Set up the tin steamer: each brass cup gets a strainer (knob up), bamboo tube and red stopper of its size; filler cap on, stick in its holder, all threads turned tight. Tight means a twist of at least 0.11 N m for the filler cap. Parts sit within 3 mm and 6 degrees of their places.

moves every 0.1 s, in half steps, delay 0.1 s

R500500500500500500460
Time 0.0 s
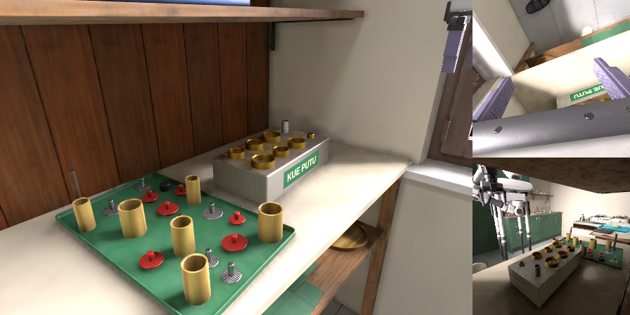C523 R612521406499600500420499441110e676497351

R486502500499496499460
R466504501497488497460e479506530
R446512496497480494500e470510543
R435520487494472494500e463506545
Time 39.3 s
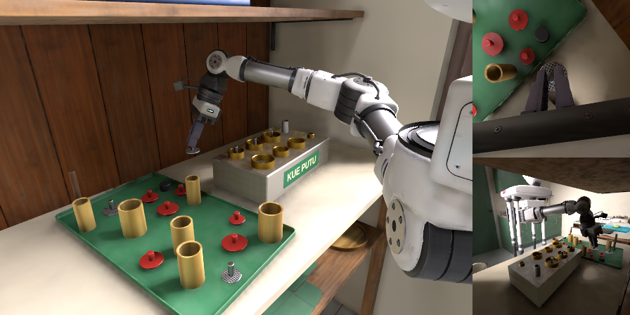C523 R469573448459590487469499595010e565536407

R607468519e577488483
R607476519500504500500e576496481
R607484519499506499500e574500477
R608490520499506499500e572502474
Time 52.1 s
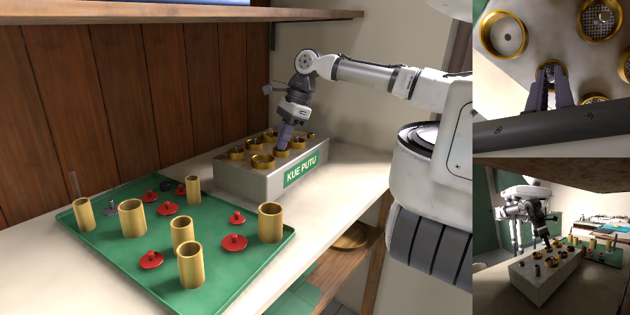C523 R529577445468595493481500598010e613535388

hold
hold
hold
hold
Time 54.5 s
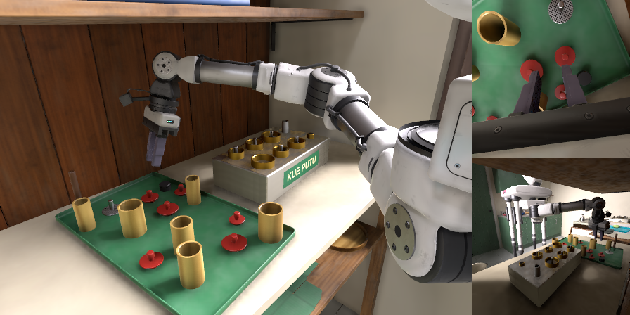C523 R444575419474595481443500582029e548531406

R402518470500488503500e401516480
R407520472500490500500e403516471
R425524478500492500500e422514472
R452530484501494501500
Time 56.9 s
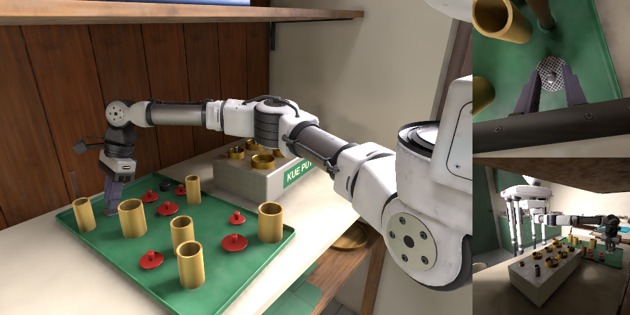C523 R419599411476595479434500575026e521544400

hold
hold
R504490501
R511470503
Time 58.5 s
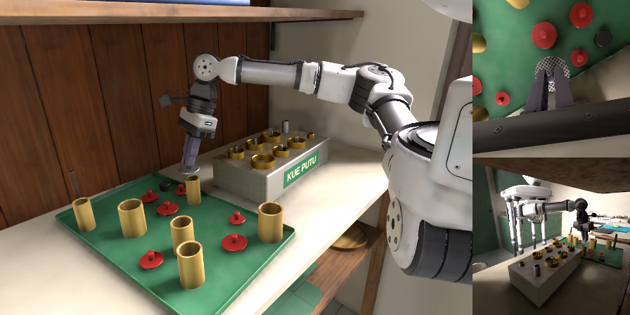C523 R471575419472595484449499586010e572530405

R601480516500512500500e590492473
R601478516500510500500e586494468
R601478516499510499500e581494464
R601476516499510499500e576496462
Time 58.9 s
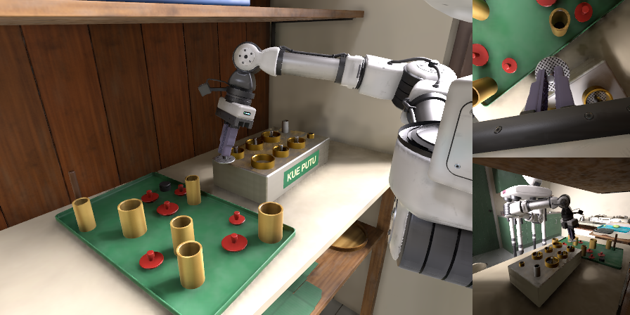C523 R493570423470595486456499590010e592528399

R597476515499510499500e571498460
R591480515500508500500e563498460
R574490512500506500500
R548506507
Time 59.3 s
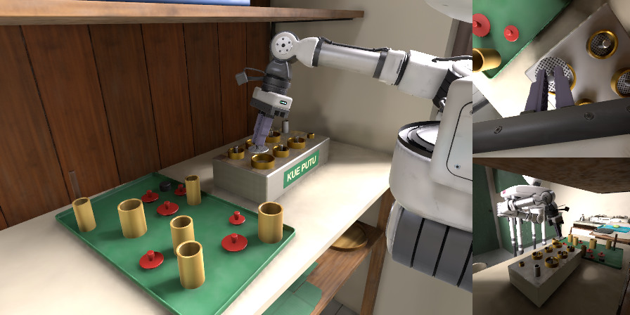C523 R514566426470595488463500593010e608528390

R526512502499502499500
R510508501
hold
hold
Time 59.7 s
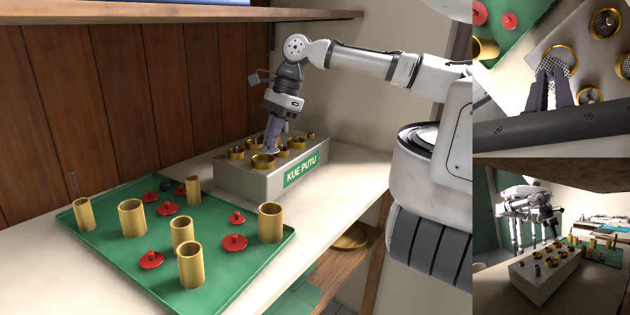C523 R519567427470595488464500593010e612529387

R489504506
R480508509
R480510509
R487508507
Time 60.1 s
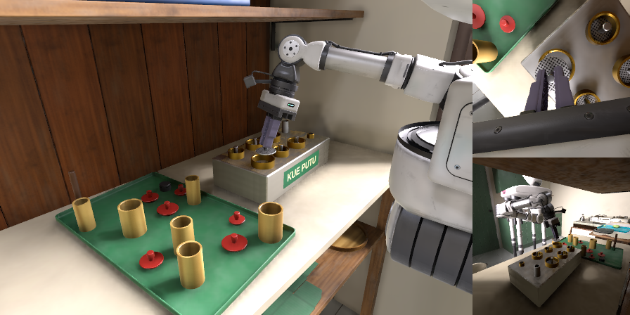C523 R516568428470595488464501593010e610530389

R493514504
R497522500
R500526500
R501528501
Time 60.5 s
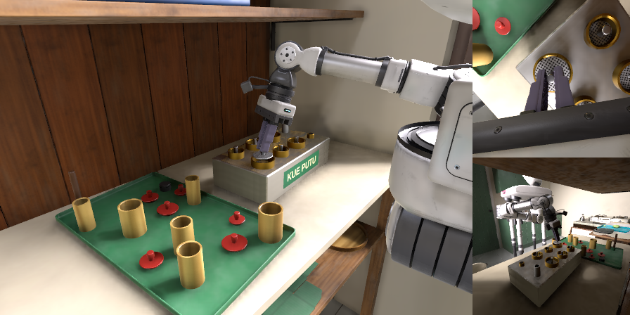C523 R515572428470595488464500593010e609531390

R500526500
R500522500e504504498
R500512500
R500504500
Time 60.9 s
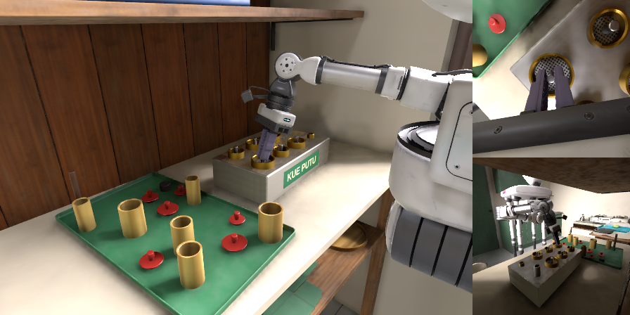C523 R515577429470595488464500593010e610534390

hold
hold
R500500500500500500516
hold
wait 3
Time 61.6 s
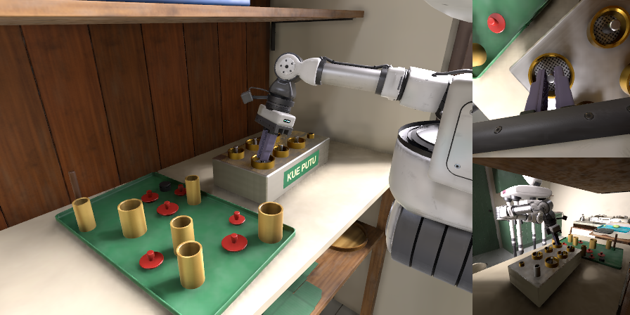C523 R515578429470595488464500593016e610534390

hold
R500496500
R500480497
R500464494
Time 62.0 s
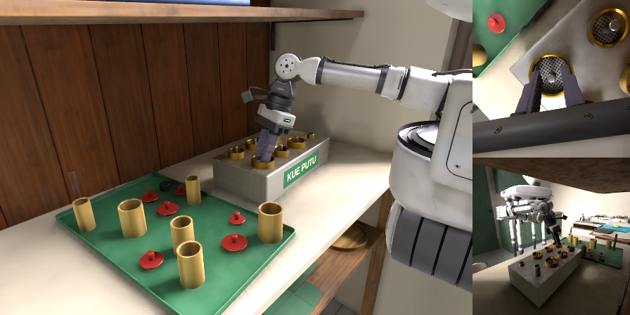C523 R515577429470595488464500593026e610534390

R500464480501498501500
R499472460500496503500
R500484436497490506500
R500494417496484510500e532514478
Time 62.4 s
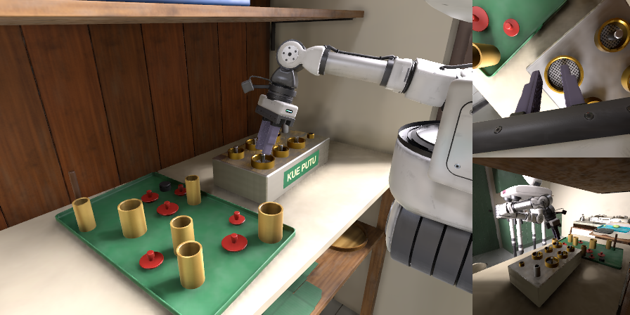C523 R515570422469594487462500592026e611531388

R499506405493478513500e535526478
R499512400490474516500e532540481
R499516400489474514500
R498520401489476514500
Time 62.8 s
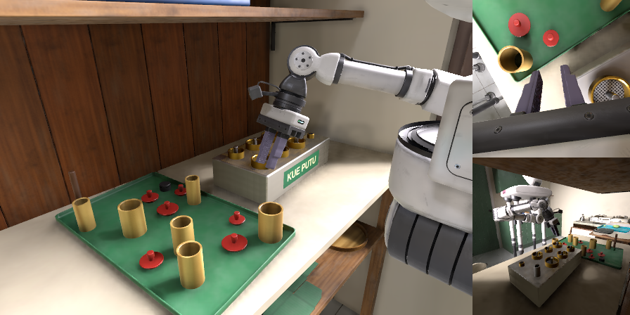C523 R515571401462590477447499585026e618536384

R499524408489478512500
R501526421492482509500
R499528446494488506500
R499528472
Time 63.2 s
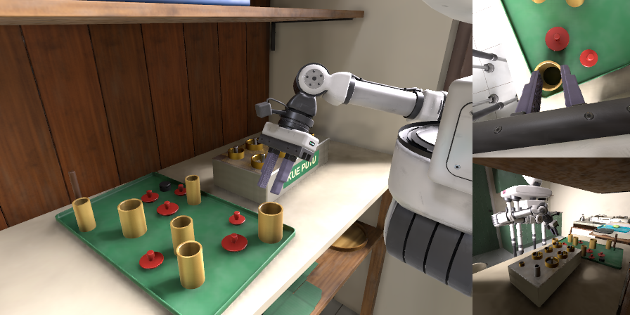C523 R515576383460585466435499576026e623547381

R501518490
R500506497
hold
hold
R501500501500500500540
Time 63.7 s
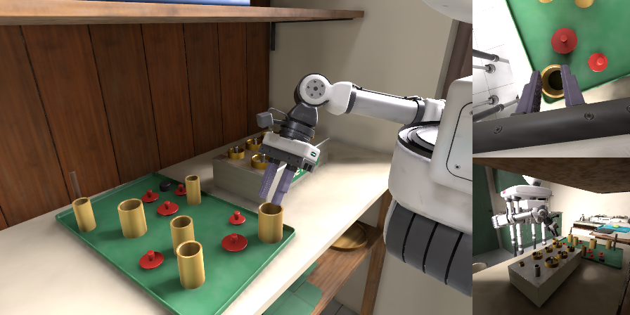C523 R514579381460585465434500575026e624550380

R501500501500500500540
R500500500500500500540e501494499
R500500500500500500540e501494499
R500500500500500500540e500500500
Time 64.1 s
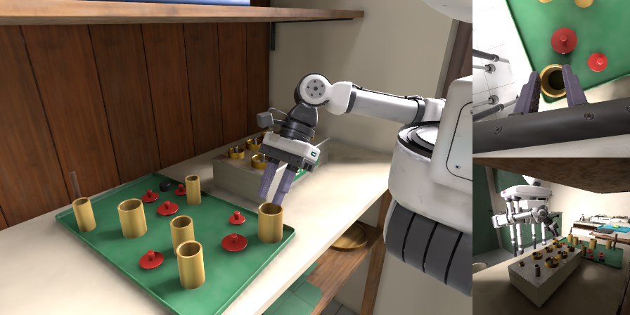C523 R515579381460585465434500575037e624549380

hold
hold
hold
R500504500
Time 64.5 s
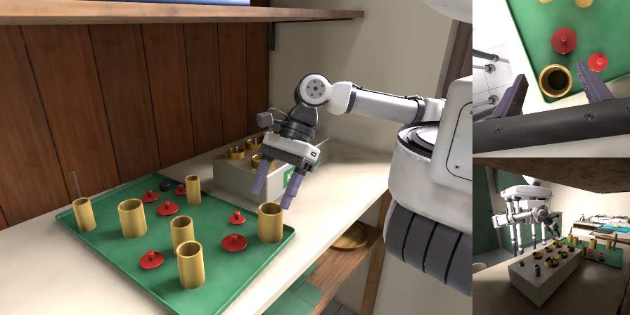C523 R515579381460584465434500575070e624549380

R500526503
R500550503
R500556500
R500550500e506524494
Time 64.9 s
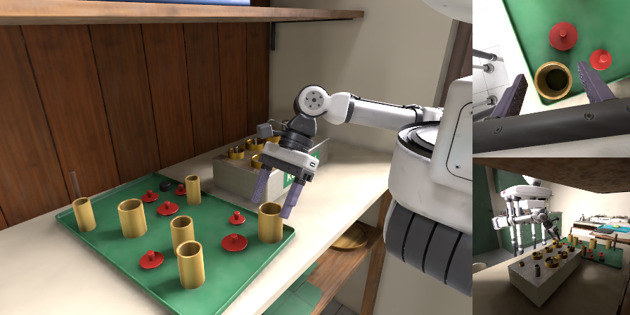C523 R514587381460584465434500575070e624552380

R501546501e501518496
R501542501e501516496
R500526500e504510496
R500510500500500500500
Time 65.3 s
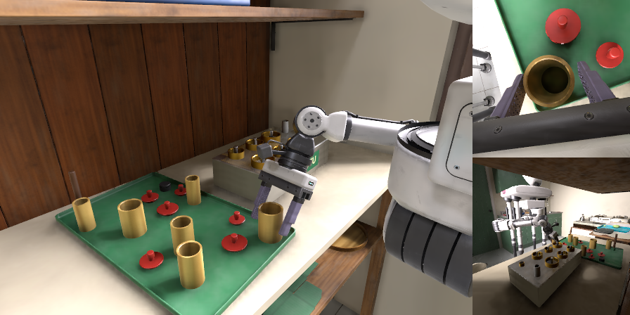C523 R515596381460584465434500575070e625557379

hold
hold
R500498500500500500460
R500498500500500500460
R500500500500500500460
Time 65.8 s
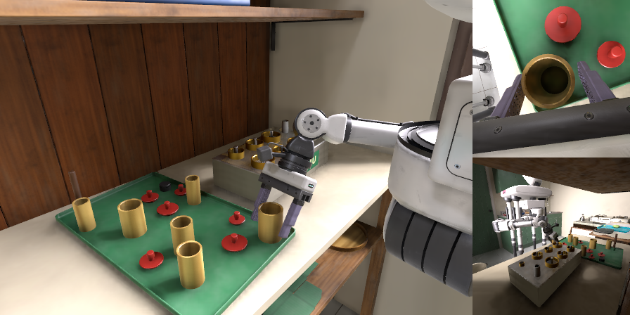C523 R514596381459584465434500575070e625558378

hold
R500500500500500500460
R500500500500500500490
R500496500500500500490
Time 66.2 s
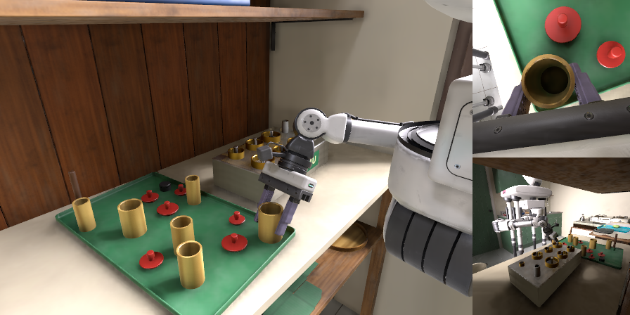C523 R514596381459584465434500575050e625558378

R503478503500500500490
R506458508
R515442528500504500500
R525432549500508500500
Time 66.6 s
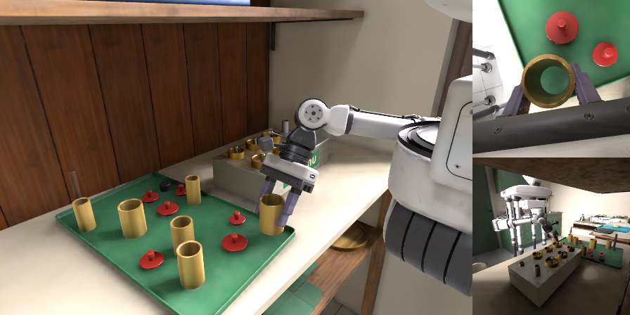C523 R515590383459584465435500576050e625556379

R533430564500512500500
R533434573499516501500e507464490
R531438577500520500500
R530442581500522500500
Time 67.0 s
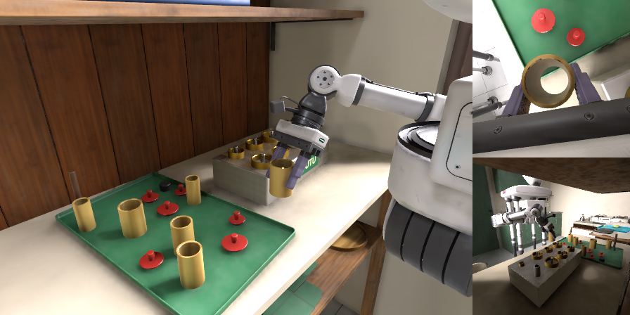C523 R522575397456584469443500582050e627549377

R527448587500526500500
R526454591500528500500
R523464597500530500500
R521476600500532500500e487474510
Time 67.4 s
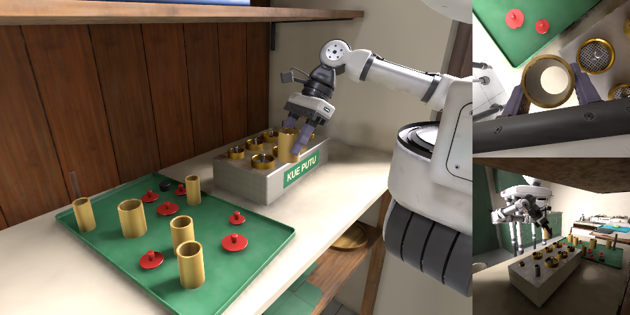C523 R529564417450584478460500592050e626543377

R516484604501534499500
R512490609503534500500
R507492609503534500500
R504494609501532499500e467480526
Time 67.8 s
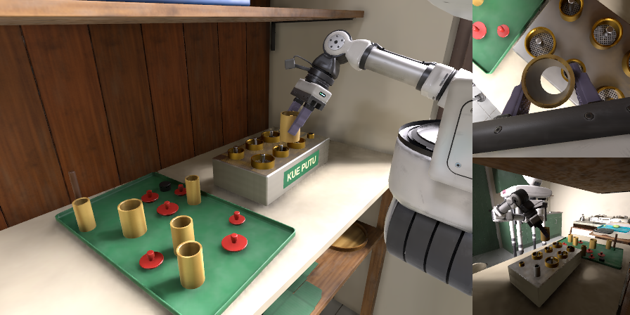C523 R532561440447584491484500599050e622538380

R498494609501530499500e458480532
R494496608501530501500e451488539
R491502602501526501500e450492538
R489510592503522500500e450494535
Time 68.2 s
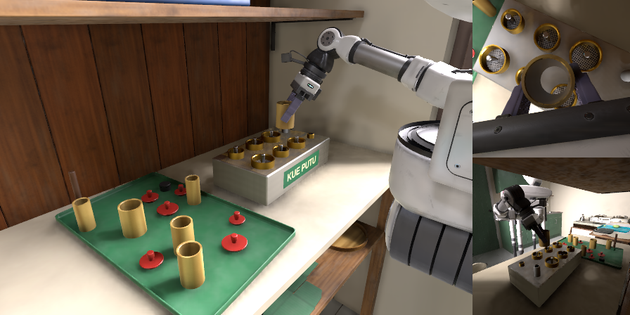C523 R532560463446584502506501600050e613535388

R489518567501514499500
R491524538501508499500
R495518517
R499506504
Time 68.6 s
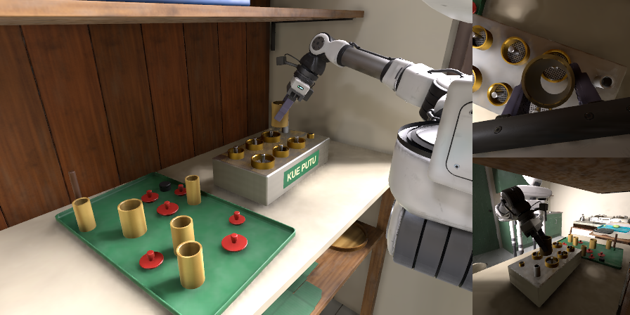C523 R530563475447584508515500599050e605535394

hold
hold
R484506502
R469512504
R468516505
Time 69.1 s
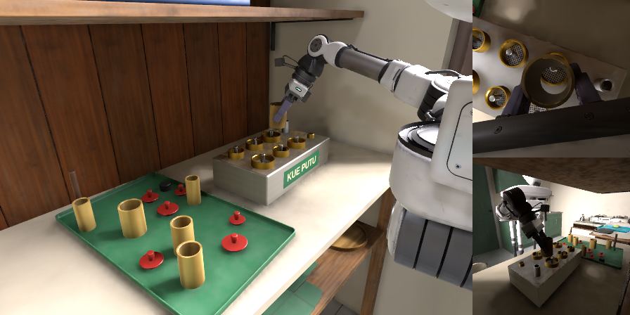C523 R528564476447584508515500599050e604535394

R477516503
R490520502
R496524502
R500524500
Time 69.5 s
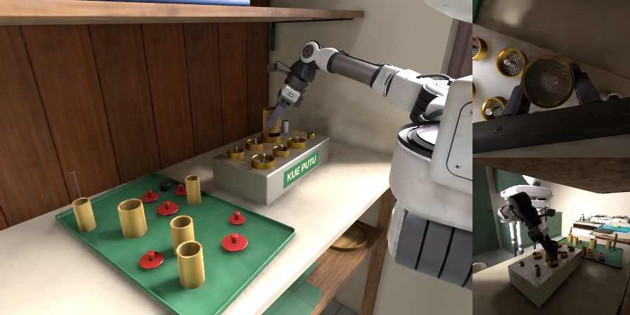C523 R524569476447584508515500599050e601537396

R500524500
R500522500
R500520500
hold
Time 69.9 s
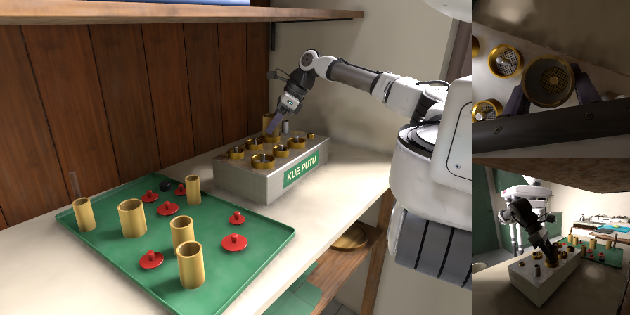C523 R524574476447584508515500599050e602540396

hold
R500500500
hold
R500500500500500500515
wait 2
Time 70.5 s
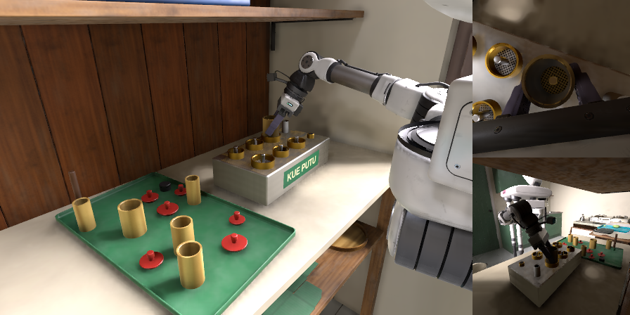C523 R524575476447584508515500599050e602541396

hold
R500496500
R500476500e498482496
R500454500e493470499
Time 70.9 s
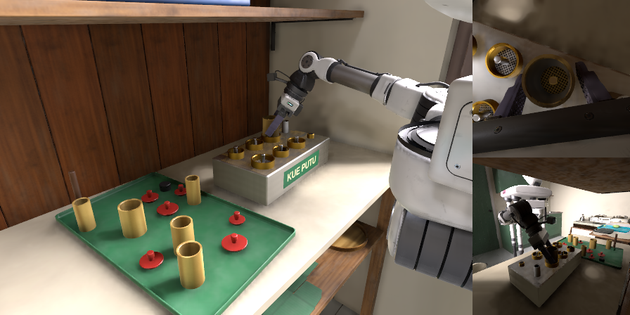C523 R524574476447584508515500599065e602541396

R500438500e489466500
R496436502500500503500e487470502
R477454501500496508500
R456476500502492516500
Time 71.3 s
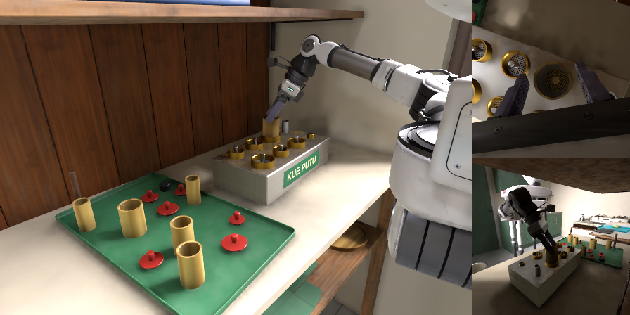C523 R524562477446584508515500599065e600534396

R435490487502484524500
R426494468502480527500
R432496435500476520500e508528500
R446498409500474511500
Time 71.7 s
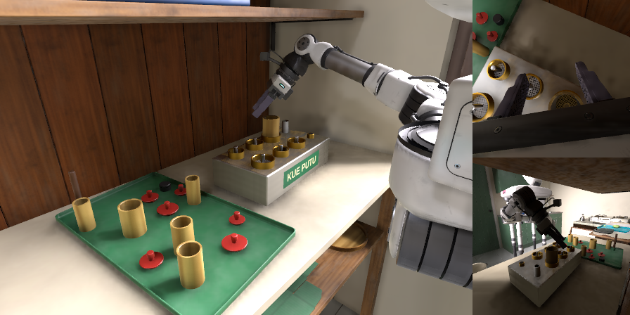C523 R511559473433574503505500600065e598540399

R462500395500474503500
R471504389500474497500
R475504387501476493500e525494485
R476504389501474490500e515486490
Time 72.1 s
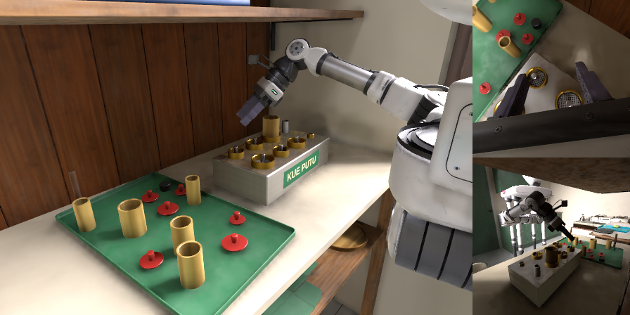C523 R501559452431572490485500599065e603543396

R476504389503474489500e504482496
R472504390503474489500e499486499
R468502392503472489500e487482505
R465504395503472489500e480482509
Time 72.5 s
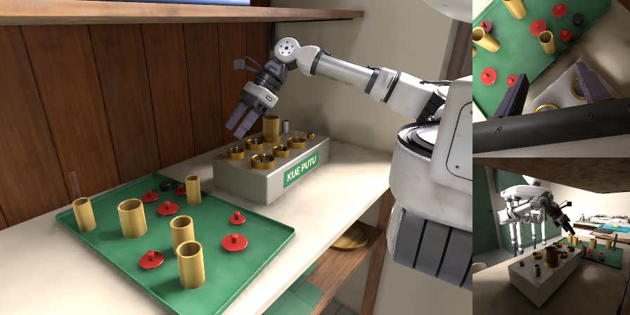C523 R495559428440577480467499594065e605540395

R460508398504472490500e471482513
R455512399503470491500e461484518
R453522402503470494500
R453530405504472496500
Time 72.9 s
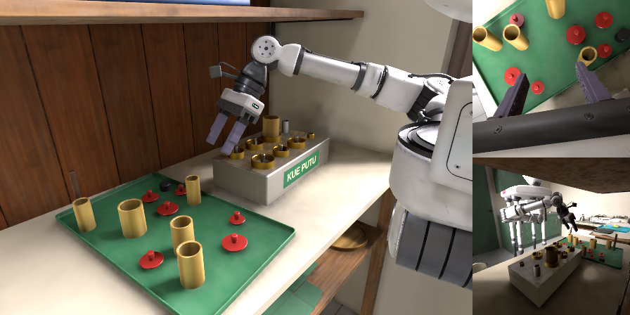C523 R487561405451582470447500585065e599536397

R454540409503474497500
R456548413500474497500
R459554419501476499500e450516521
R463552426500480500500e454512517
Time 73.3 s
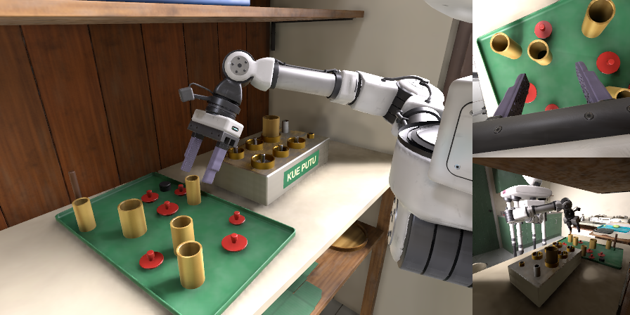C523 R476569385461584463431500572065e588538402

R475542443500484500500
R482530461500488500500
R491514480
hold
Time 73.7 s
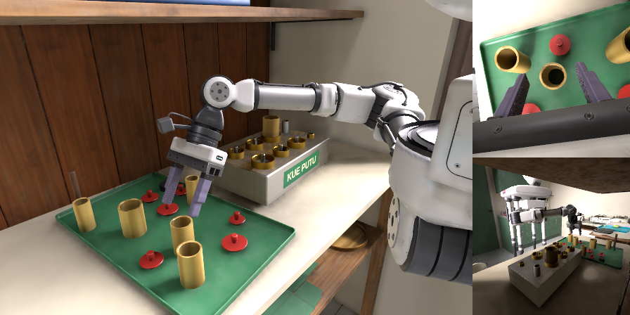C523 R470579372466584458422500563065e580541405

hold
hold
hold
hold
R500526500
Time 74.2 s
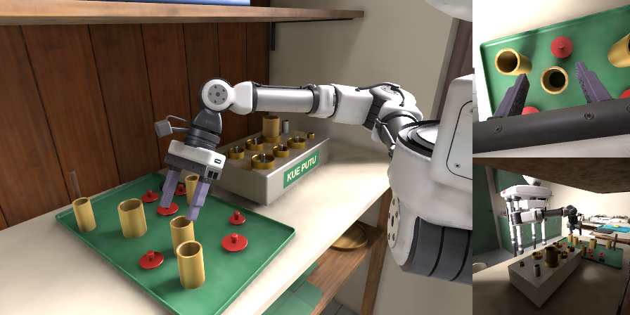C523 R470579371466584458422500563065e579541405

R499552499
R499558499
R500550500e504522501
R500546500e503516500
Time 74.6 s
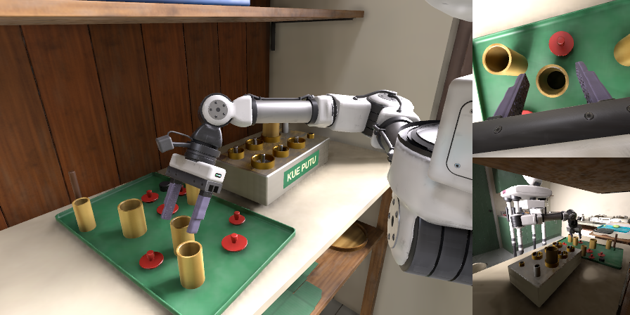C523 R470588371466584458422500563065e579545406

R500542500e500516500
R500526500e502514504
R500508500e500502500
Re503498500
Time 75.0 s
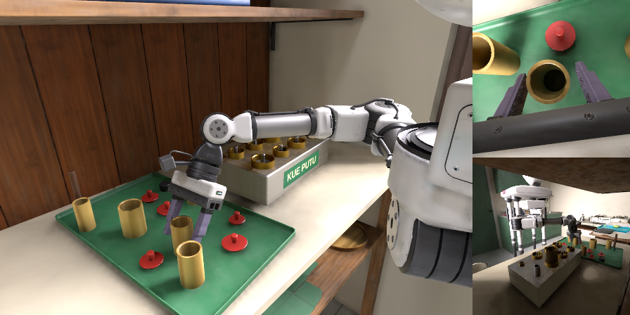C523 R470596371466584458422500563065e580549406

hold
hold
R500500500500500500460
R500500500500500500460
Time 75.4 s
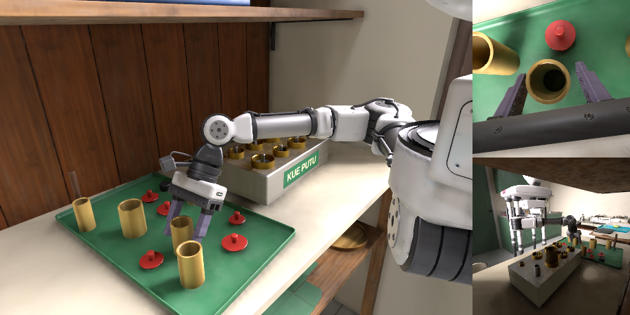C523 R470596371466584458422500563065e580549406

R500500500500500500460
hold
R500500500500500500460
R500500500500500500490
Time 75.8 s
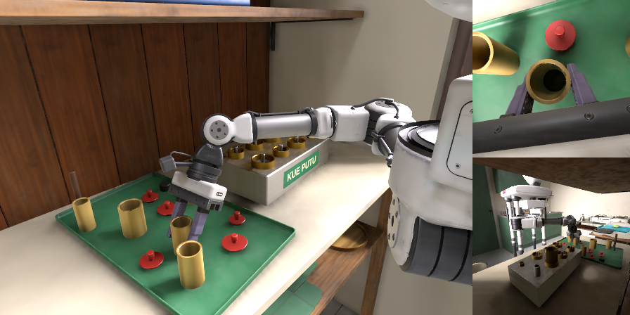C523 R470596371466584458422500563043e580549406

R501496501500500500490
R504480507500500500490
R509462520
R521456542500504500500
